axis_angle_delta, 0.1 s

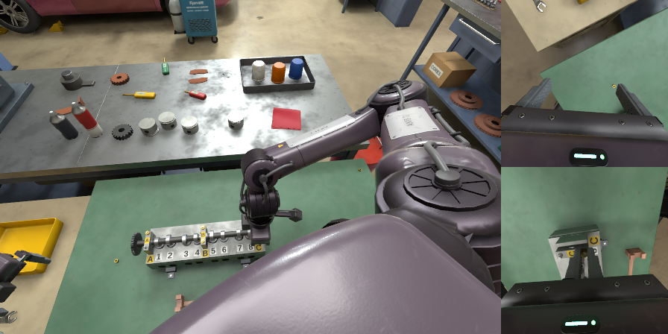R 288 -197 138, 0 0 -100, -83 55 0, 9. L 506 339 185, 17 -1 -99, 49 -87 9, 110. Base. Head -36 54. Camera 114 -42 792, 47 -35 -81, -59 -81 0

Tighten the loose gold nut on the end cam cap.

right position: 0.0 -0.2 -0.1; rotation: -0.02 0.01 -1.00 25.5; gripper: 0.0
left position: 0.0 0.0 0.0
base: 0.0 0.0 0.0
